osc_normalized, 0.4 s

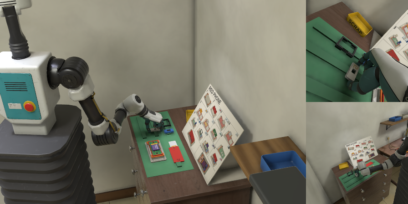R 416 -420 15, 0 -1 -100, 32 -95 1, 30, tips 18 16 124, 14 76 125, 6 45 63, -10 43 56, -22 42 51. Base. Camera -1275 -688 1196, 85 14 -51, 13 -99 -5

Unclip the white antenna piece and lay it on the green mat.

[0.000, 0.000, 0.000, 0.000, 0.000, 0.000, 0.10, -0.015, -0.074, 0.002, 0.002, 0.078, 0.003, 0.000, -0.004, 0.034, 0.001, -0.011, 0.026, 0.001, -0.006, 0.022, 0.000, 0.000, 0.000]
